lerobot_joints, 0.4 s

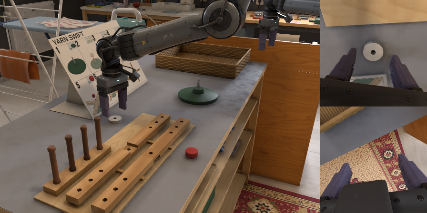R joints -13 -9 33 110 -10 -94 -24, 300 -400 145, 0 0 -100, 0 -100 0, 94. L joints 12 6 17 63 -7 -76 -11, 470 390 47, 0 0 -100, 0 100 0, 66. Torso joints 650. Base. Camera -276 1023 503, 59 -69 -42, -76 -65 0
{"right_j1.pos": -12.6, "right_j2.pos": -9.1, "right_j3.pos": 32.8, "right_j4.pos": 109.7, "right_j5.pos": -9.5, "right_j6.pos": -94.3, "right_j7.pos": -24.4, "right_grip.pos": 100, "left_j1.pos": 12.4, "left_j2.pos": 5.7, "left_j3.pos": 17.3, "left_j4.pos": 63.0, "left_j5.pos": -7.1, "left_j6.pos": -76.4, "left_j7.pos": -11.3, "left_grip.pos": 70, "t1.pos": 650.0, "forward.pos": 0.0, "left.pos": 0.0, "turn_left.pos": 0.0}

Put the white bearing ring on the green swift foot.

{"right_j1.pos": -12.6, "right_j2.pos": -9.1, "right_j3.pos": 32.8, "right_j4.pos": 109.7, "right_j5.pos": -9.5, "right_j6.pos": -94.3, "right_j7.pos": -24.4, "right_grip.pos": 100, "left_j1.pos": 14.1, "left_j2.pos": 6.4, "left_j3.pos": 16.4, "left_j4.pos": 56.4, "left_j5.pos": -6.5, "left_j6.pos": -71.6, "left_j7.pos": -11.3, "left_grip.pos": 70, "t1.pos": 650.0, "forward.pos": -0.1, "left.pos": -0.2, "turn_left.pos": 0.0}
